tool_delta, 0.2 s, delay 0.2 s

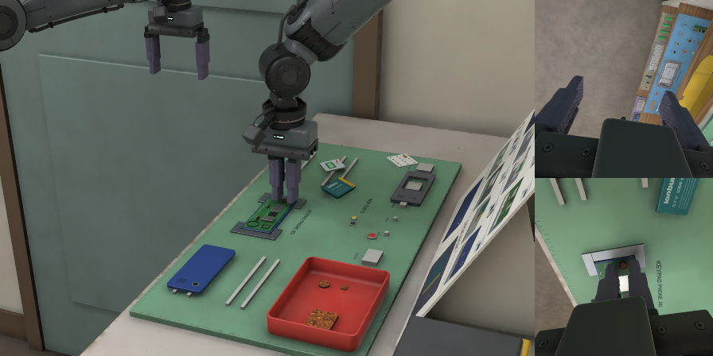R 18 627 1252, 0 100 0, 93 0 -38, 15. L -182 535 1612, 0 100 0, 93 0 -37, 94. Base. Camera 661, -1 43 90, 100 2 0

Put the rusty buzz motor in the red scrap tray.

R501499505500500500498 L500500500 B500500500
